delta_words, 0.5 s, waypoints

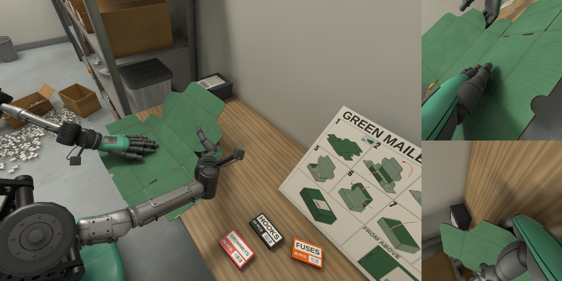R -18 493 515, -39 -18 90, 49 79 37, 45, tips 15 17 124, 21 76 125, 4 77 125, -13 78 121, -28 79 109. L -291 630 504, 21 98 7, -94 22 -25, 32, tips 56 -104 74, 26 -145 95, 4 -157 97, -18 -147 95, -40 -123 85. Base. Camera 1394, 1 72 70, 100 -1 0

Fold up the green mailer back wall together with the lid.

R left 31 up 30 near 24 tipaway 7 ccw 6 tipright 19 close 2t500500500i500499500m500498500r501499500l500500500 L left 3 down 8 tipnear 1 tipleft 3 close 15t500500500i502501498m501508509r500505506l500499499 B500499500
